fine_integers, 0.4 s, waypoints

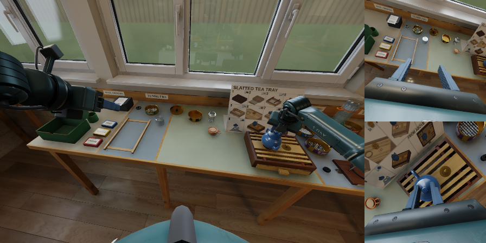R 587 -461 965, 33 -26 -91, -61 -79 0, 26. L 443 228 1203, 73 -14 -67, -18 -98 1, 68. Base. Head 0 39. Camera 115 0 1412, 78 0 -63, 0 -100 0
58680,-46144,96472,27806,-9531,6150,2590,44313,22803,120310,27917,-2423,12330,6832,0,0,0,-14,6820

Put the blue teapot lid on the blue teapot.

58617,-46141,98332,27786,-9527,6165,2591,44305,22817,120321,27915,-2422,12333,6832,-1,-1,1,0,6820
